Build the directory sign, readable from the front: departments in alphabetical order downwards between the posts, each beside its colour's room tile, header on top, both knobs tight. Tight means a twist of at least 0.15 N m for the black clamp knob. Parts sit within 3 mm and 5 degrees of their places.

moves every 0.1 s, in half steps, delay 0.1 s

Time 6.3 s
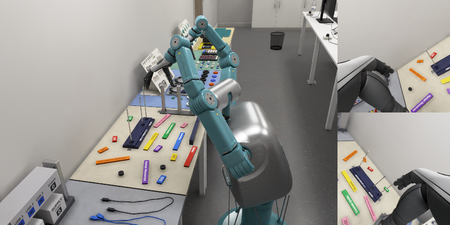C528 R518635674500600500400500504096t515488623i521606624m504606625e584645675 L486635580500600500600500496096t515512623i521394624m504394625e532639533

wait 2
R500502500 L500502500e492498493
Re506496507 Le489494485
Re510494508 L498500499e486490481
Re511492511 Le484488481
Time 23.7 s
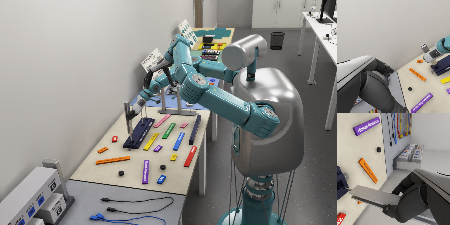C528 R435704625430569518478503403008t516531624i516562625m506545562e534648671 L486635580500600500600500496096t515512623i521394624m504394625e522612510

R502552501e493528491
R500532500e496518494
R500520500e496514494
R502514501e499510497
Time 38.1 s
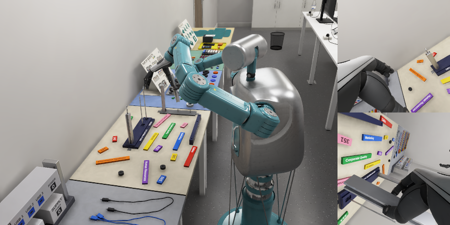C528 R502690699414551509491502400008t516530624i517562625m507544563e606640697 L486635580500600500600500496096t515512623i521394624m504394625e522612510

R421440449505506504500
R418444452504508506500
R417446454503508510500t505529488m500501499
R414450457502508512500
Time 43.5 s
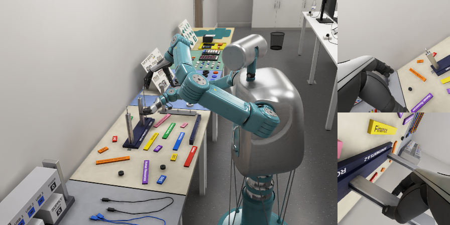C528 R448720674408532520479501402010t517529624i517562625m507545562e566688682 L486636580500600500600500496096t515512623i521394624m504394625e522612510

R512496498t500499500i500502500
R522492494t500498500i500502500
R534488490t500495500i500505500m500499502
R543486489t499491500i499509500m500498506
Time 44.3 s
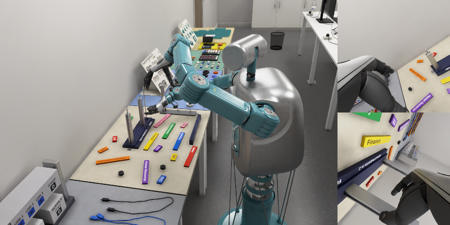C528 R458717671408532521479501402027t516518624i516576625m507543570e576683688 L486636580500600500600500496096t515512623i521394624m504394625e522612510

Rm500501503
hold
R502500501
R519498501
R539498500
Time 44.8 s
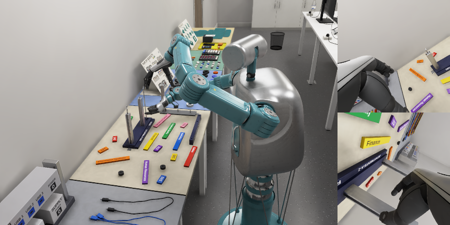C528 R459716671408532520479501402027t515517624i515576625m507544574e577683688 L486636580500600500600500496096t515512623i521394624m504394625e522612510

R557500497
R566502496
R562500496
R548500499
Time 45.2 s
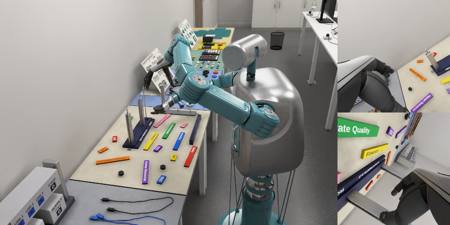C528 R470716671408532521479501402027t515517624i515576625m507544574e587680692 L486635580500600500600500496096t515512623i521394624m504394625e522612510

R526500500
hold
hold
hold
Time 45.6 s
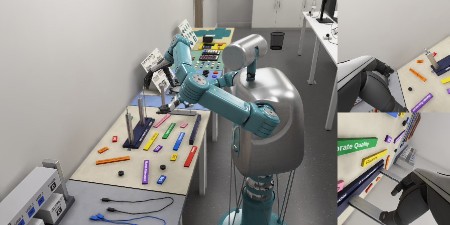C528 R476716671408532520479501402027t515517624i515576625m507544574e593679692 L486635580500600500600500496096t515512623i521394624m504394625e522612510

hold
B501496497
B503488492
B505480486
B507472480
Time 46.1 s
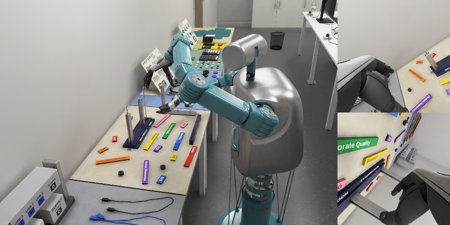C528 R477716674408532522478501403027t515517624i515576625m507544574e594679695 L486635583500600500600500495096t515512623i521394624m504394625e521612513

B508464474
B510457469
B511451465
B512446462
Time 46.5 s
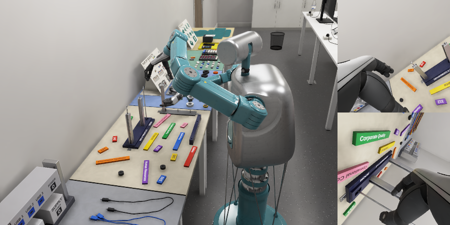C528 R483716699410532528470501405027t515517624i515576625m507544574e601679711 L485635608500600500599500487096t515512623i521394624m504394625e515612536

B513441459
B514438456
B514435454
B514433452
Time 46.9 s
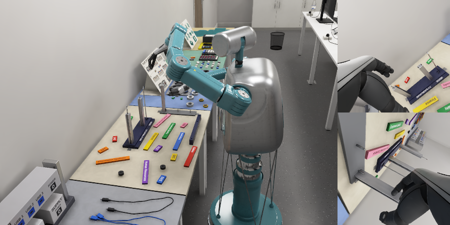C528 R497716740414532540459501409027t515517624i515576625m507544574e616679737 L488635649500600500597500475096t515512623i521394624m504394625e508612574

B514433452
B514434453
B514435454
B514437455
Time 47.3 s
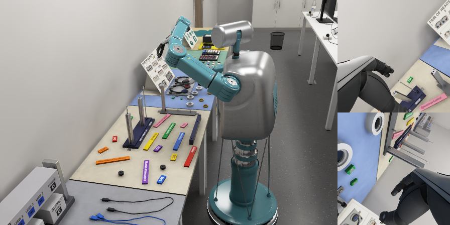C528 R521716785421532552446501416027t515517624i515576625m507544574e638679764 L498636697500600500592500461096t515512623i521394624m504394625e507612619

B513441458
B512446461
B511451465
B510457469
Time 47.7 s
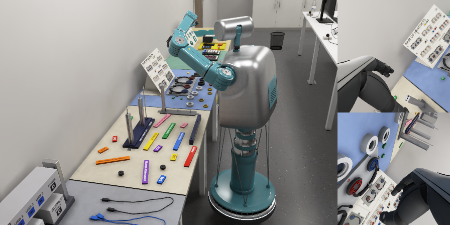C528 R547717822428532562435501424027t515517624i515576625m507544574e660679785 L513636737500600500586500449096t515512623i521394624m504394625e511612659

B508464474
B507471479
B505479485
B503487491
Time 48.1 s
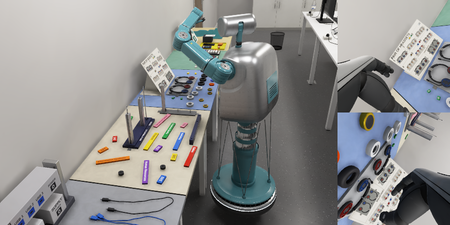C528 R566716843434532567429501430027t515517624i515576625m507544574e675679797 L525636761500600500582500442096t515512623i521394624m504394625e516612683

hold
hold
hold
hold
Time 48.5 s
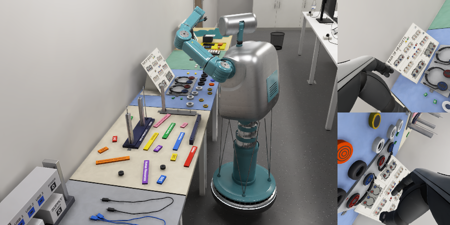C528 R570716846435532569428501431027t515517624i515576625m507544574e678679799 L527635766500600500581500441096t515512623i521394624m504394625e518612688

hold
hold
hold
hold
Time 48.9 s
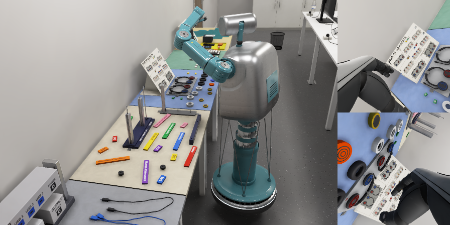C528 R569716846435532569428501431027t515517624i515576625m507544574e678679799 L527635765500600500581500441096t515512623i521394624m504394625e518612688

Li499500500m500507500
Li497500500m500533494
Li495500500m501555473
Li495500500m502550457
Lm502527461
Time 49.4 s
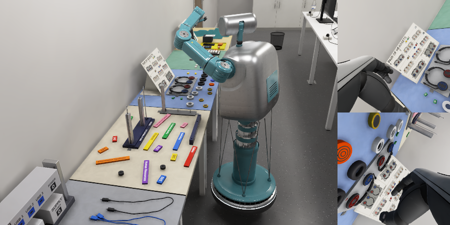C528 R569716846435532569428501431027t515517624i515576625m507544574e678679799 L527635766500600500581500441085t515512623i518395624m504429617e518612688

hold
Lm500503492
Lm500501494
Lm500500496
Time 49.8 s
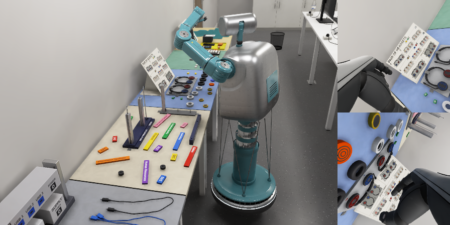C528 R569716846435532569428501431027t515517624i515576625m507544574e678679799 L527635766500600500581500441072t515512623i515395624m506456578e518612688

hold
hold
L494514493498508499500t500497501i500509502e489498485
L488528487497518501500t500491502i500514502e475502471
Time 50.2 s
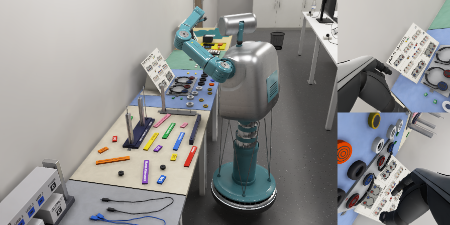C528 R569716846435532569428501431027t515517624i515576625m507544574e678679799 L527635766500600500581500441072t515512623i515395624m506457574e518612688

L483544478497528503500t500489501i500516501e458520460
L478554474497534503500t500488500i500512500e449536456
L477560472499536504500t500490500i500511500e447542453
L475562471500536504500t500489500i500510500e448552452
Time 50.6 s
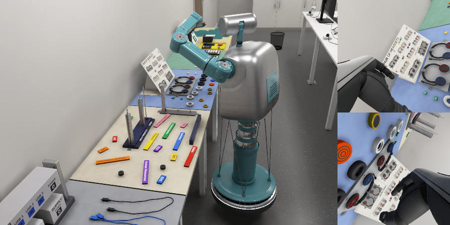C528 R569716846435532569428501431027t515517624i515576625m507544574e678679799 L524644761498600498568500427051t515501625i515412625m506457574e510615681

L474566468502536507500t500488500i500504500e449562450
L473570466501536509500t500489500i500504500e454560441
L472572463504534512500i501510499m500500499
L472576461505534515500t500501500i500502500m500500499
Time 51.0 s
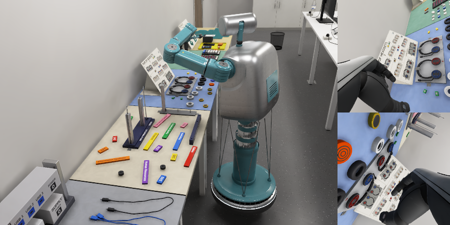C528 R569716846435532569428501431027t515517624i515576625m507544574e678679799 L518658755492600500546504412034t515487625i515420626m506457574e500627669

L470580460504532517500t500501500i500501500m501500500
L469582460505528519500t500499500i500496500m500500501
L469584458506524524500i500498500
L469586458504522527500
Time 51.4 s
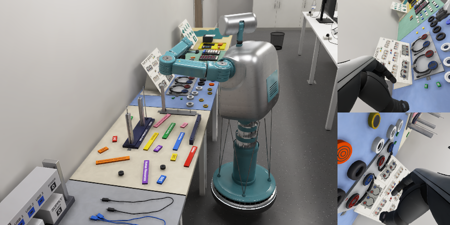C528 R569716846435532569428501431027t515517624i515576625m507544574e678679799 L511675747480598507524512404031t515486625i516424625m507457574e493640655

L470584460501520530500e496542445
L472582461500516532500e499538452
L473578464497512535500
L473576466495510535500
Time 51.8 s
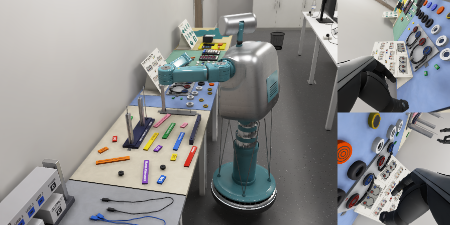C528 R569716846435532569428501431027t515517624i515576625m507544574e678679799 L504692738461591513506517402030t515484625i516423625m506457575e492649642

L476570467493508534500
L478568468491508535500
L479564472486508535500
L478560474487506533500
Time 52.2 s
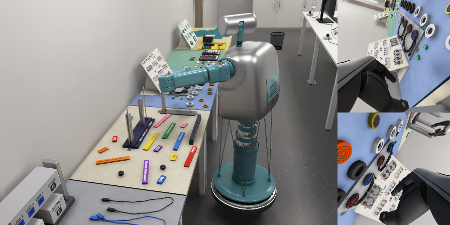C528 R569716846435532569428501431027t515517624i515576625m507544574e678679799 L498707731440579512495512401030t515484625i516423625m506457575e493658637

L483550478489504528500e504520501
L488538482489504522500
L495520491
hold
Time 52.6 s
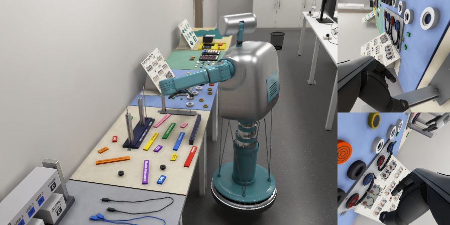C528 R569716846435532569428501431027t515517624i515576625m507544574e678679799 L494718726425565508490501401030t515484625i516423625m506457575e494663637

hold
L499500502
L497500501
L487502501499500502500
L474504500
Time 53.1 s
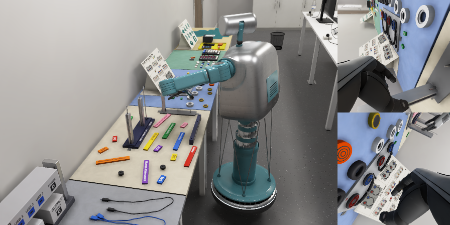C528 R569716846435532569428501431027t515517624i515576625m507544574e678679799 L494719726424565508490500401030t515484625i516423625m506457575e494664637

L463508502
L457510505
L459508505500498500500
L469506503
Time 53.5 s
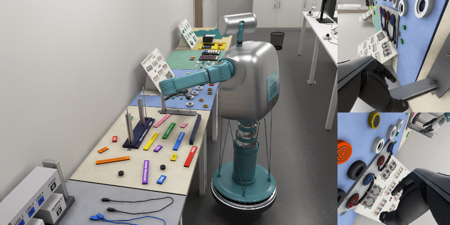C528 R569716846435532569428501431027t515517624i515576625m507544574e678679799 L486720726424564508490500401030t515484625i516423625m506457575e494663635

L482504502
hold
hold
hold
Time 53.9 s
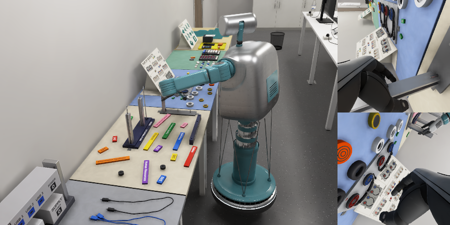C528 R569716846435532569428501431027t515517624i515576625m507544574e678679799 L482721727423564507491500400030t515484625i516423625m506457575e494663635

Lt500495500i500505500
hold
Lt500495500i500505500
Lt500495500i500505500
Lt500495500i500505500
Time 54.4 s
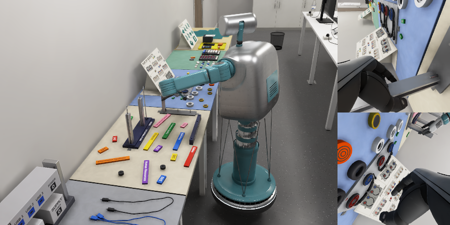C528 R569716846435532569428501431027t515517624i515576625m507544574e678679799 L482721727423564507491500400022t516479625i516428625m506457575e494663635

Lt499495500i499505500
Lt499495500i499505500
Lt500495500i500505500
Lt500494500i500506500
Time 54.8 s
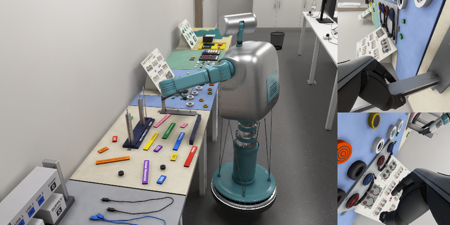C528 R569716846435532569428501431027t515517624i515576625m507544574e678679799 L482721727423564507491500400013t515473625i515433626m506457575e494663635

Lt500498499i500502499
Lt501489496i502511496m500500498
Lt502479492i504521492m500500497
Lt503472489i505526489m500500497
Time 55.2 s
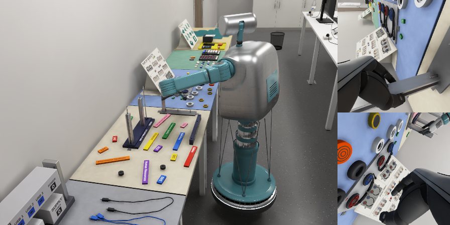C528 R569716846435532569428501431027t515517624i515576625m507544574e678679799 L482721727423564507491500400010t515471624i516436625m506456574e494663635

Lt502480494i503519494m500500497
Lm500500497
Lt502477492i501520492m500500497
L500492500t502478492i501519493m500500497
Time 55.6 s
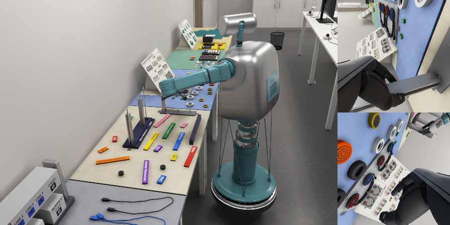C528 R569716846435532569428501431027t515517624i515576625m507544574e678679799 L482721727423564507491500400008t515470624i517438625m506456570e494663635

L500480500t503485495i501512496m500500497
L500462500m500500497
L500452500t502481494i502515495m500500497e495470496
L500438500t502478492i503518493m500500497e495460496
